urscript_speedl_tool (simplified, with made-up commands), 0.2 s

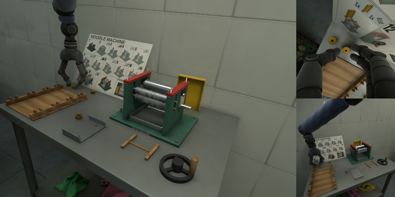R -363 354 911, 0 100 -1, 100 0 -2, 28, tips 0 -26 176, 15 25 178, -15 25 178. Camera 1193, 4 42 91, 100 -8 0

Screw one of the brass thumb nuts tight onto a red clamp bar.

speedl(in_tool([0.001, -0.001, 0.072, 0.00, 0.00, 0.00]), a=5)
rq_move(208)
set_thumb([0.000, 0.000, 0.000])
set_index([0.000, 0.000, 0.000])
set_middle([0.000, 0.000, 0.000])
